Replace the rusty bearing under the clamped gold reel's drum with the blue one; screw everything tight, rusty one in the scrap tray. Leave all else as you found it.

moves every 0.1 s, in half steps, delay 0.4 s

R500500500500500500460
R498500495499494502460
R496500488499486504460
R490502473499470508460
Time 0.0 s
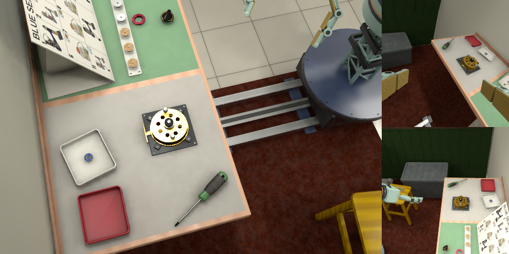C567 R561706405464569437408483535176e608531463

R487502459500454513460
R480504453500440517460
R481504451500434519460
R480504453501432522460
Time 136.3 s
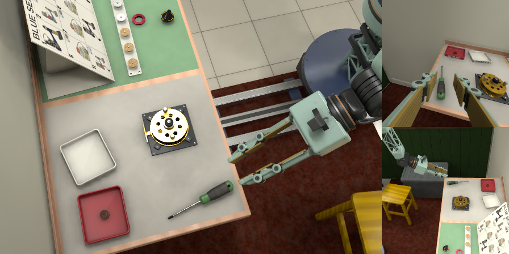C567 R537726321422553466460500592046e623570381

hold
hold
hold
hold
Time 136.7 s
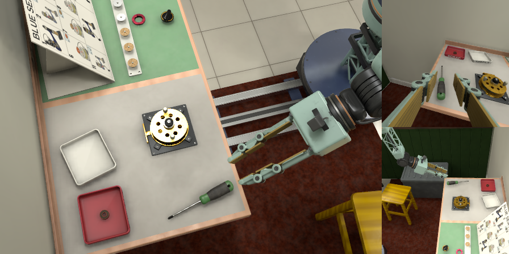C567 R537726321422553466460500592046e623570381

done
